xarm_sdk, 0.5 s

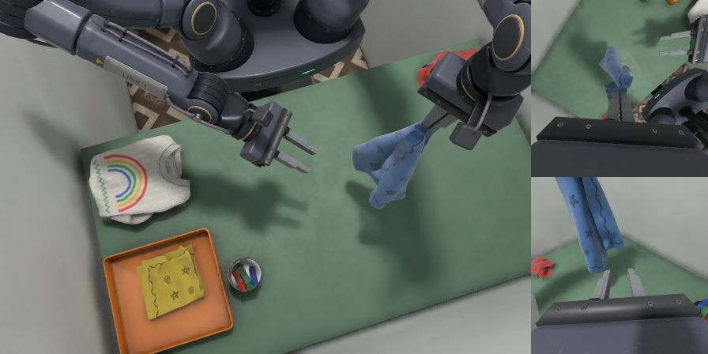R 460 -59 261, 56 68 -47, 77 -64 0, 30. L 503 115 424, -4 -7 -100, -78 -62 7, 2. Base. Camera 653 -196 984, -24 7 -97, 29 96 0
right.set_servo_cartesian([460.0, -58.9, 260.8, -179.8, -62.0, 50.3])
right.set_gripper_position(234)
left.set_servo_cartesian([503.1, 115.2, 423.6, 175.9, -1.5, -51.2])
left.set_gripper_position(16)
base.move(0.0, 0.0, 0.0)

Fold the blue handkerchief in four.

right.set_servo_cartesian([460.1, -58.7, 260.9, -179.9, -62.0, 50.3])
left.set_servo_cartesian([501.4, 115.8, 422.9, 179.9, -0.7, -65.3])
left.set_gripper_position(24)
